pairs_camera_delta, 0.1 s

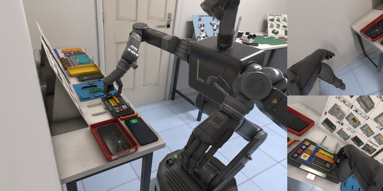R -155 5 1021, 0 93 37, -90 16 -40, 4, tips 17 33 107, 18 58 108, 6 45 63, -10 42 56, -22 41 51. L 156 162 553, -5 87 49, 85 -21 47, 96, tips 15 12 123, 21 -106 124, 4 -106 125, -13 -107 122, -28 -104 102. Base. Camera 1341, 6 -87 -49

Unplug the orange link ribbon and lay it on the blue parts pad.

R: position x=-3 y=-6 z=+4 grip=-4 thumb thumb_x=+1 thumb_y=+10 thumb_z=-5 index index_x=+2 index_y=-10 index_z=-5 middle middle_x=+0 middle_y=-1 middle_z=+1 ring ring_x=+0 ring_y=+0 ring_z=+0 little little_x=+1 little_y=+0 little_z=+0 | L: position x=+0 y=+0 z=+0 | base forward=+0 left=+0 turn_left=+0.0
